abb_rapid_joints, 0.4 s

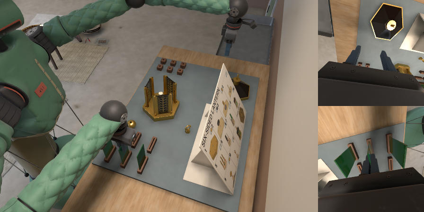R joints 115 70 -104 131 -78 92 -10, 562 -325 112, 0 0 -100, -94 34 0, 2. L joints 110 19 -109 50 112 -92 9, 1030 166 209, 0 0 -100, -34 -94 0, 58. Torso joints 491. Base. Camera 739 -818 918, -4 66 -75, 100 2 -3
T_ROB_R: MoveAbsJ [115.1,69.8,-104.3,131.2,-78.0,91.6,-9.9], vmax, fine, tool0;
T_ROB_R: g_MoveTo 2.0;
T_ROB_L: MoveAbsJ [110.1,18.6,-109.2,50.4,112.2,-92.3,9.4], vmax, fine, tool0;
T_ROB_L: g_MoveTo 58.3;
Set_torso [490.7];
Set_base [0.0,0.0,0.0];

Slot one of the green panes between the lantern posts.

T_ROB_R: MoveAbsJ [116.3,69.7,-102.7,130.6,-75.7,93.4,-10.1], vmax, fine, tool0;
T_ROB_R: g_MoveTo 0.0;
T_ROB_L: MoveAbsJ [110.1,18.6,-109.2,50.5,112.2,-92.3,9.5], vmax, fine, tool0;
